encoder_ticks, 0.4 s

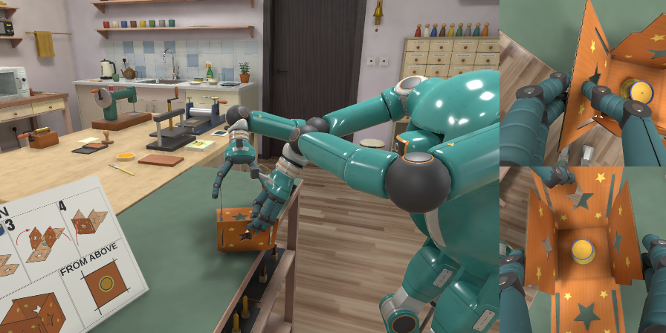R joints 74 26 -22 60 -101 90 -150, 606 -33 934, -2 65 -76, 100 3 0, 126, tips 0 -75 146, 12 74 146, -12 74 146. L joints 85 46 -67 101 -129 86 -6, 581 109 908, 50 8 -86, 18 -98 2, 0, tips 0 6 143, 12 -8 147, -12 -5 146. Torso joints 457. Base. Camera 631 859 1319, -5 -94 -33, -100 5 0
2894,2344,1801,2727,896,3071,342,126,0,-75,146,12,74,146,-12,74,146,3015,2566,1286,3195,576,3021,1982,0,0,6,143,12,-8,147,-12,-5,146,457,0,0,2048

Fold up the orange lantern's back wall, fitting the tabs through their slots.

2893,2344,1801,2728,896,3070,342,126,0,-75,145,12,74,147,-12,74,147,3098,2448,1218,3094,571,3148,1958,0,0,-17,129,12,19,130,-12,17,133,457,0,0,2048
